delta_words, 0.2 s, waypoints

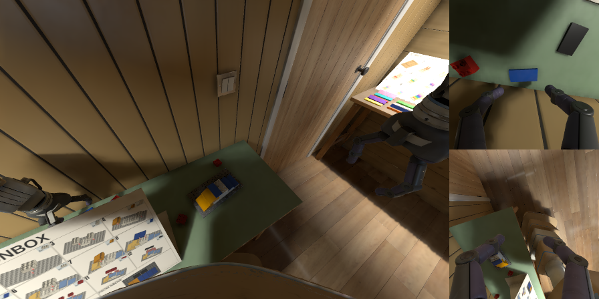R 316 283 183, 1 100 0, 17 0 -99, 67, tips 0 -42 146, 0 41 146. L -557 566 201, -18 97 18, -71 0 -70, 71, tips 0 44 146, 0 -43 147. Base. Head 0 48. Camera 624, 0 74 67, 100 0 0

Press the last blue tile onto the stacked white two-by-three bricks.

R right 0 tipaway 0 open 1t500500500i500500500 L right 1 down 16 cw 1 close 10t500495500i500505500 B500500500 E499505
